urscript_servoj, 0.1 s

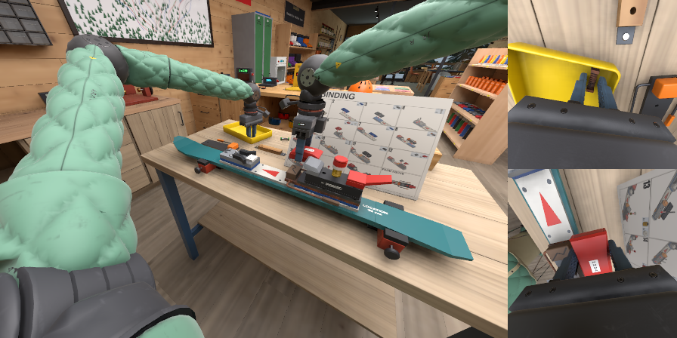R joints 134 8 -115 104 -49 68 -11, 606 176 977, 0 0 -100, 100 0 0, 55. L joints -46 128 36 91 116 -73 -82, 816 501 880, 1 -1 -100, -97 26 -1, 21. Torso joints 445. Base. Camera 136 53 1223, 70 45 -55, 54 -84 0
servoj([2.3346, 0.1412, -1.9998, 1.8230, -0.8613, 1.1795, -0.2005]) # right
rq_move(128) # right
servoj([-0.8014, 2.2385, 0.6212, 1.5830, 2.0258, -1.2796, -1.4392]) # left
rq_move(205) # left
set_torso([0.445])
set_base([0.000, 0.000, 0.0000])

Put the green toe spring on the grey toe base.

rq_move(151) # right
servoj([-0.7952, 2.2390, 0.6228, 1.5810, 2.0287, -1.2874, -1.4406]) # left
set_base([0.000, 0.000, -0.0001])
